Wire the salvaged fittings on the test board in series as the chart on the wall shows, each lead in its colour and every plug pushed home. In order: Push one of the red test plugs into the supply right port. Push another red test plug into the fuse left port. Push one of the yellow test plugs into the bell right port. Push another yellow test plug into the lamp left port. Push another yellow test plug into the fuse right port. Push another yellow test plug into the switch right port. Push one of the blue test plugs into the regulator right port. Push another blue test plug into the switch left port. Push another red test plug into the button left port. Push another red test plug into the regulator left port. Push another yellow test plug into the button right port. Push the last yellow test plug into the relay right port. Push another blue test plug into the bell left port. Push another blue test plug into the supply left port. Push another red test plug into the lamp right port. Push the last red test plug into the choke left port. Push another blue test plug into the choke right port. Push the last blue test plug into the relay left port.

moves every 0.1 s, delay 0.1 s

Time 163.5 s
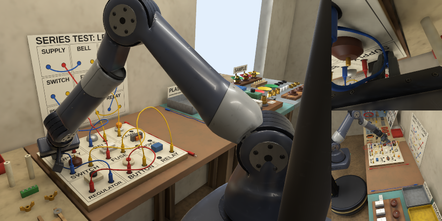C521 R408606434462572558417501445010e482498383

R501501500501500501515
R501501500501500501514
hold
R501500500500500500500
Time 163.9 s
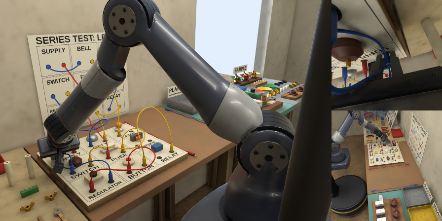C521 R408606434461571558417500445022e481498383

R502499500
R503494498
R505487494
R508480489
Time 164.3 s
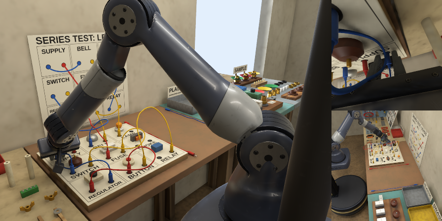C521 R408606434462572558417500445024e482498383

R511472485
R512461485
R512451487500501500500
R510443491
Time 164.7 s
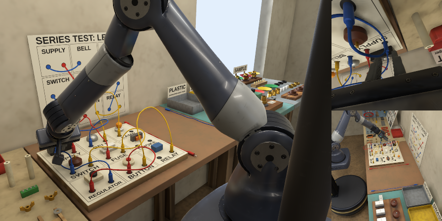C521 R412594428461571558417500445024e489489378

R509441497
R515445504501501497500
R524451511502503493500
R536462518501504487500
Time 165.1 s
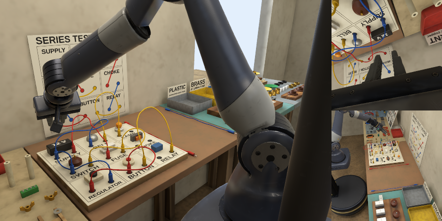C521 R417569427463571560416502446024e505477373

R549472523499504481500
R559481526496504475500
R565487527492505471500
R567494525486504469500
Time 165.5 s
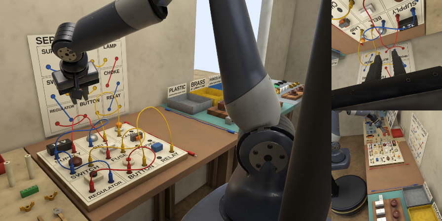C521 R436556435487579559417524450024e516472373

R569497522480503469500
R568500520473503472500
R568502518467504475500
R566506517462504479500
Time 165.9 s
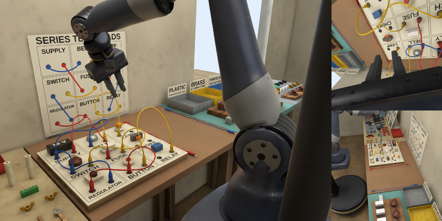C521 R465554444526591533429541443024e517473381

R563508515461504485500
R561512515463506491500
R558517515467509494500
R552525515475510496500
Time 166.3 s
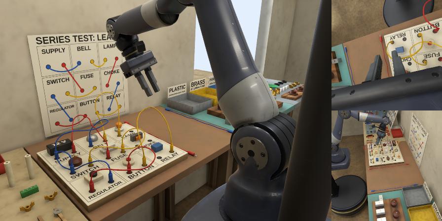C521 R493557450546586478432518429024e517480400

R546533513482511496500
R537542509488509496500
R526550506493507497500
R514556503497504498500
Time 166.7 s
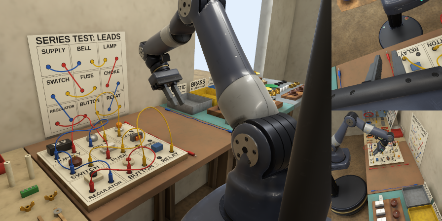C521 R512571455544573447422501437024e520490418

R507557501
R503550499
R501540499
R500526499
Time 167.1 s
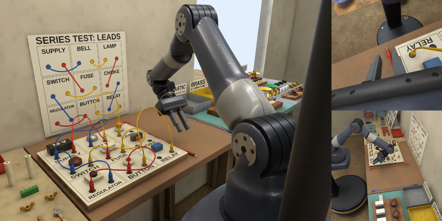C521 R517595456543570443420500440024e518502428

R500515499
R501506499
R501502499
hold
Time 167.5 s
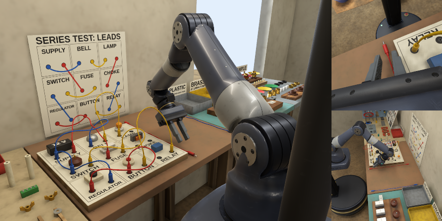C521 R517603456543570443420500440024e517506430

hold
R508507493
R514515487
R514517486
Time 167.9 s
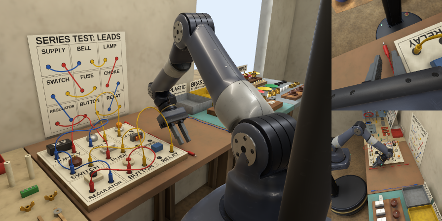C521 R519606454543570443420500440024e517506430

R511515489
R507510492
R504506495
hold
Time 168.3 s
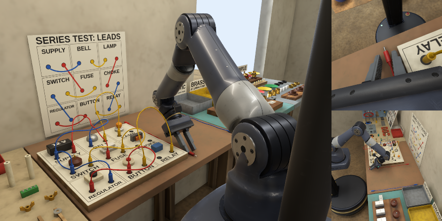C521 R522611449543570443420500440024e518506431

R501500499
R501499499500500500476
hold
hold
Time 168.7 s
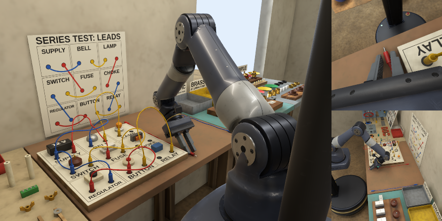C521 R523612449543570443420500440014e518506431

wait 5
R500500499
hold
hold
R501495501500501501500
R502490503501502503500
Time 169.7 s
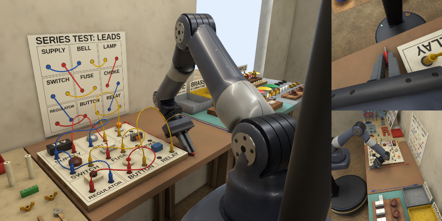C521 R523612449543570443420500440010e518506431

R503481508502504510500
R504472513503505518500
R504463521506506527500
R503458528510506535500
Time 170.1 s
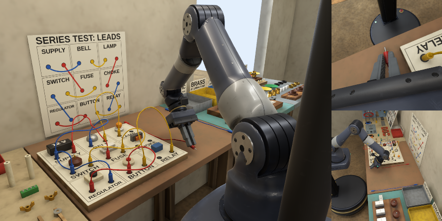C521 R524604453529577444418490444010e525499428

R499457532516504539500
R492457534522500540500
R482460534528497539500
R472466533532495536500
